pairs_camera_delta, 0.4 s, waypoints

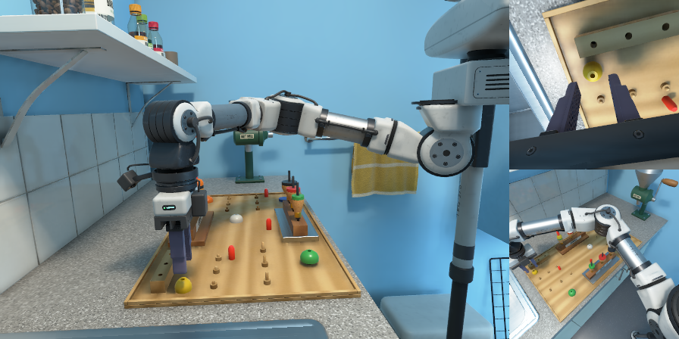R -119 148 530, 3 98 19, -2 -19 98, 35. Base. Camera 299, -3 -98 -19

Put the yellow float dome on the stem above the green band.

position x=+0 y=+38 z=+6 rotation rx=-0.1 ry=-0.1 rz=+0.2 | base forward=+0 left=+0 turn_left=+0.0
